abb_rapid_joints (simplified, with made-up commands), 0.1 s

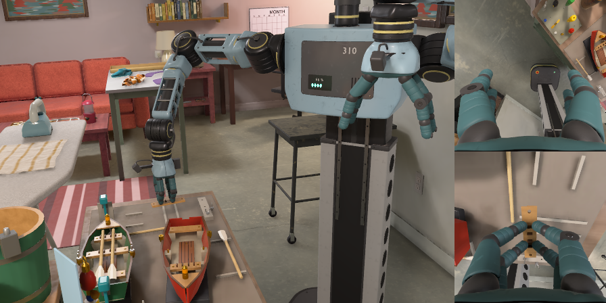R joints 49 98 -93 110 -102 48 -35, 283 -475 94, 0 0 -100, -62 -78 0, 6, tips 19 -12 130, 19 10 130, -19 11 130, -19 -12 130. L joints 126 41 -111 84 -64 97 -51, 508 226 470, 0 0 -100, 0 -100 0, 112, tips 19 66 131, 19 -66 131, -19 -66 131, -19 66 131. Torso joints 698. Base. Camera 1258 401 678, -79 -52 -32, -54 84 -4
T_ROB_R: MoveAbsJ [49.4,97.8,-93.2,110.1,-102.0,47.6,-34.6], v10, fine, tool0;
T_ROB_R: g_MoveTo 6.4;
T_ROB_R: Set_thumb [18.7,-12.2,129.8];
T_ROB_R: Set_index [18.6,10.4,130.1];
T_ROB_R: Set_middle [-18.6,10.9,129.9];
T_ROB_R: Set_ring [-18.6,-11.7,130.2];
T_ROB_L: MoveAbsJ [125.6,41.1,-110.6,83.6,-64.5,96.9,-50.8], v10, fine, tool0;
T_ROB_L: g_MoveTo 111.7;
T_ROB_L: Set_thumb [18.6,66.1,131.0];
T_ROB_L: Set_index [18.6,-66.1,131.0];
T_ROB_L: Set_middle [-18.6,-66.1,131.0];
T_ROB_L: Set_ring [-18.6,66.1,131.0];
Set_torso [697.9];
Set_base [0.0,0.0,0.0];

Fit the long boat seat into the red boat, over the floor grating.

T_ROB_R: MoveAbsJ [53.0,94.9,-87.0,114.8,-102.7,58.3,-24.5], v300, fine, tool0;
T_ROB_R: g_MoveTo 0.0;
T_ROB_R: Set_thumb [18.7,-1.7,125.3];
T_ROB_R: Set_index [18.6,-8.0,120.6];
T_ROB_R: Set_middle [-18.6,-6.6,120.9];
T_ROB_R: Set_ring [-18.6,6.9,120.7];
T_ROB_L: MoveAbsJ [125.6,41.1,-110.6,83.5,-64.5,96.9,-50.9], v10, fine, tool0;
